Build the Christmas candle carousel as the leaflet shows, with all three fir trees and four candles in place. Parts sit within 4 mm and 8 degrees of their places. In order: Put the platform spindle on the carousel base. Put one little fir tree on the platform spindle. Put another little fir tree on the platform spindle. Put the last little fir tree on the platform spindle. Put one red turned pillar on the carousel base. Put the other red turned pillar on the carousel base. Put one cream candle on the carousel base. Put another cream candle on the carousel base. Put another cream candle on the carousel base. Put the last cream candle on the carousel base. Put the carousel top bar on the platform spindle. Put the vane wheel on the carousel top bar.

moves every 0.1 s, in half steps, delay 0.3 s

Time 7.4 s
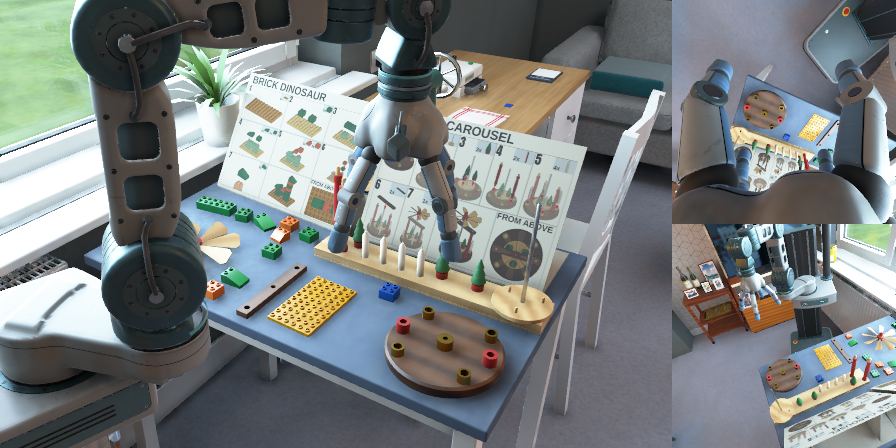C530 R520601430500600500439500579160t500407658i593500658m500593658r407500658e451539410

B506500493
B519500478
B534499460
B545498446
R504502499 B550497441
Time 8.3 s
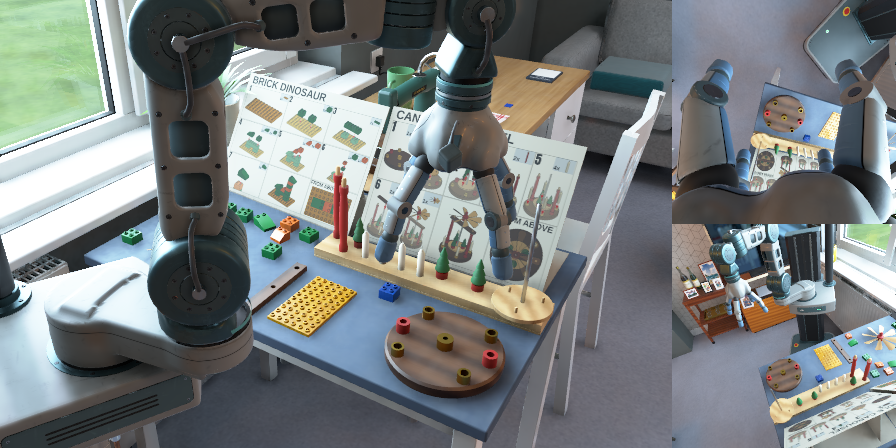C530 R538601422500600500452500588160t500407658i593500658m500593658r407500658e466539412

R494496502
hold
hold
R502502499
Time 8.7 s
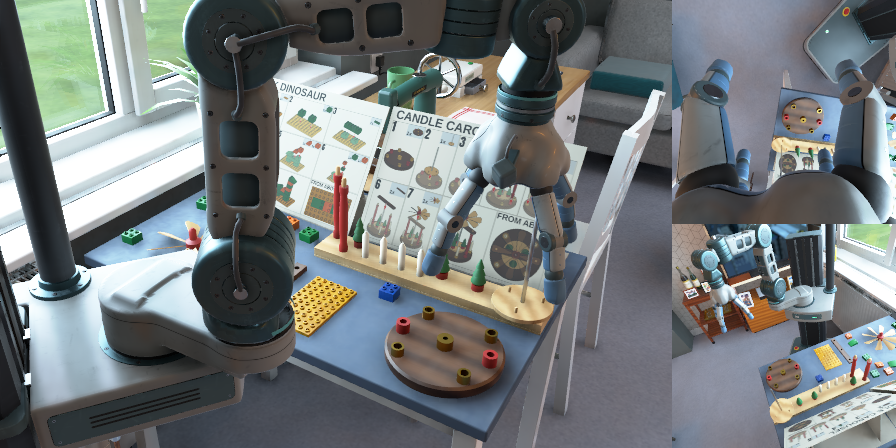C530 R550601414500600500462500592160t500407658i593500658m500593658r407500658e477539412

hold
hold
hold
R512504524t500511500i490500500m500490500r510500500
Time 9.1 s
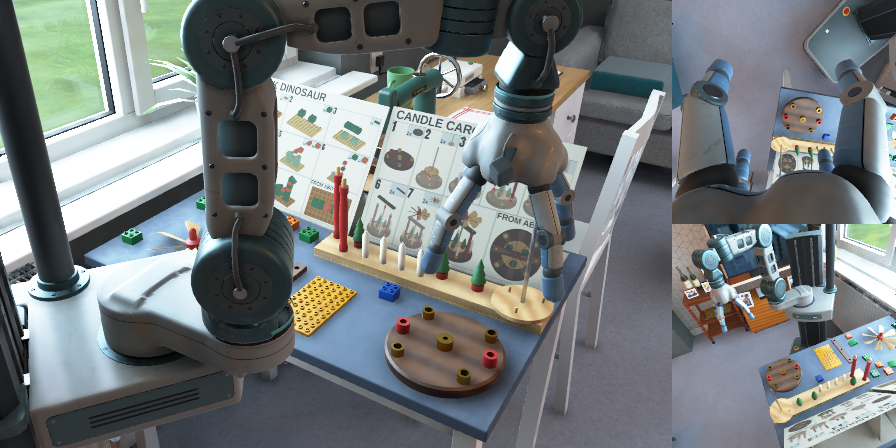C530 R549601415500600500461500592160t500407658i593500658m500593658r407500658e477539412

R523508552500502500500t500512500i488500500m500488500r512500500
R535514577t500511500i489500500m500489500r511500500
R542518592500504500500t500510499i490500499m500490499r510500499
R546520597500504500500t500511500i489500500m500489500r510500500
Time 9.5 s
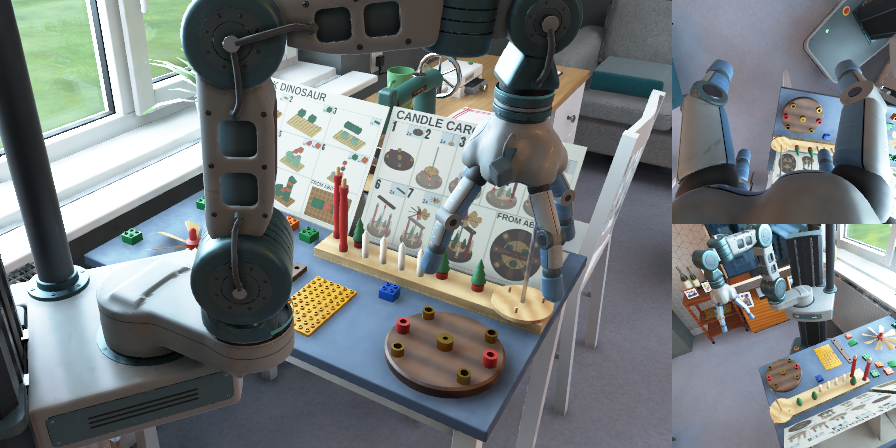C530 R550601416500600500461500592160t500409658i591500658m500591658r409500658e478540413

R546520599500504500500t500511500i489500500m500489500r511500500
R546520597502508499500t500512500i489500500m500489500r511500500
R542522594501512497500t500511500i489500500m500489500r511500500
R543524595499512498500t500511500i489500500m500489500r511500500
